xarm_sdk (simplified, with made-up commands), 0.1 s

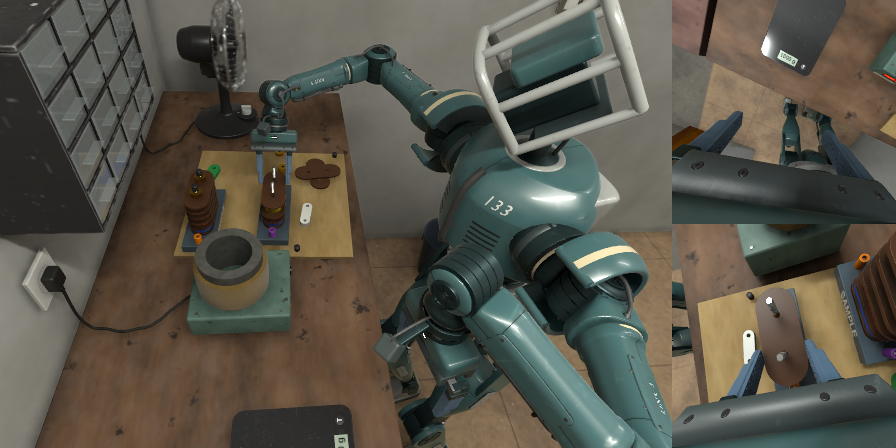R 414 -380 1017, 13 45 -88, 97 -26 1, 57. L 329 248 1178, 0 -1 -100, 0 -100 1, 110. Base. Camera 562 462 1747, -25 -64 -72, -95 30 6
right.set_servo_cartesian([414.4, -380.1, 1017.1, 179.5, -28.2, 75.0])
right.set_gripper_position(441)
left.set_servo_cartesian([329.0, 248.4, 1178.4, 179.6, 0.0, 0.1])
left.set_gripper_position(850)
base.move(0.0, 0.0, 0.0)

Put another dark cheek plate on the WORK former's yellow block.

right.set_servo_cartesian([415.2, -380.7, 1004.1, 179.5, -28.3, 75.0])
right.set_gripper_position(364)
base.move(0.1, 0.0, 0.0)
